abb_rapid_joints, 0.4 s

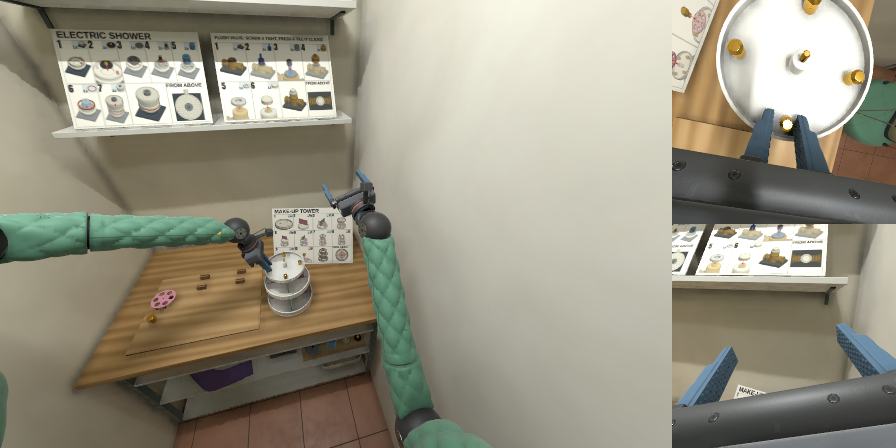R joints 21 -5 -18 117 17 -35 154, 816 47 1395, 85 48 24, 42 -87 26, 110. L joints 88 59 -115 103 -84 47 -34, 749 331 1045, 10 -34 -93, -95 -31 1, 23. Torso joints 938. Base. Camera 152 14 1713, 80 6 -59, 8 -100 0
T_ROB_R: MoveAbsJ [21.0,-5.2,-18.1,117.5,17.2,-35.3,154.3], vmax, fine, tool0;
T_ROB_R: g_MoveTo 110.0;
T_ROB_L: MoveAbsJ [88.5,59.4,-114.8,102.9,-84.4,46.5,-34.3], vmax, fine, tool0;
T_ROB_L: g_MoveTo 23.1;
Set_torso [938.1];
Set_base [0.0,0.0,0.0];

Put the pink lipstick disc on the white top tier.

T_ROB_R: MoveAbsJ [20.7,-5.1,-18.2,117.4,17.3,-35.0,154.2], vmax, fine, tool0;
T_ROB_L: MoveAbsJ [90.4,61.1,-114.7,104.2,-84.0,47.9,-32.8], vmax, fine, tool0;
T_ROB_L: g_MoveTo 63.1;
Set_torso [941.6];
